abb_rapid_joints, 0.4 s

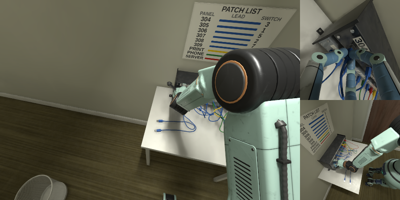R joints -21 35 113 40 -39 41, 610 148 175, 84 -8 -53, 17 -90 39, 7, tips 0 -14 147, 6 3 144, -11 9 147. Torso joints 266. Base. Camera 47 226 758, 61 13 -78, 21 -98 0
MoveAbsJ [-21.2,35.0,112.9,40.0,-38.8,41.1], vmax, fine, tool0;
g_MoveTo 6.8;
Set_thumb [0.0,-13.6,147.0];
Set_index [6.2,3.1,144.1];
Set_middle [-10.6,8.6,146.6];
Set_torso [265.7];
Set_base [0.0,0.0,0.0];

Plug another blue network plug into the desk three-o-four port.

MoveAbsJ [-21.0,35.6,111.5,40.4,-38.0,40.4], vmax, fine, tool0;
g_MoveTo 0.0;
Set_thumb [-1.0,-0.6,140.5];
Set_index [-1.9,-1.5,138.9];
Set_middle [3.3,-6.0,136.6];
